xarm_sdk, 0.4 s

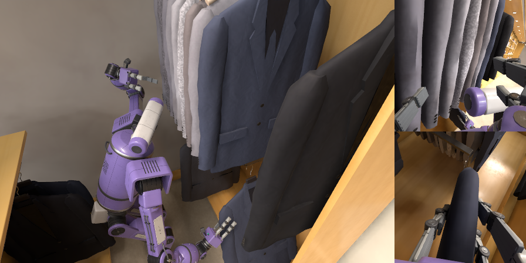R 447 -308 777, 85 23 48, 2 -92 40, 45. L 224 188 1489, 65 -76 -7, -67 -61 42, 128. Camera 67 -913 2100, 26 70 -66, 93 -38 -4
right.set_servo_cartesian([446.9, -307.6, 777.2, 39.4, -51.5, 148.5])
right.set_gripper_position(300)
left.set_servo_cartesian([224.1, 188.4, 1488.5, 99.0, -64.9, 32.5])
left.set_gripper_position(850)

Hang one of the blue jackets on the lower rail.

right.set_servo_cartesian([453.6, -222.5, 786.8, 31.8, -49.2, 154.4])
right.set_gripper_position(242)
left.set_servo_cartesian([223.3, 188.8, 1488.7, 98.9, -64.9, 32.6])
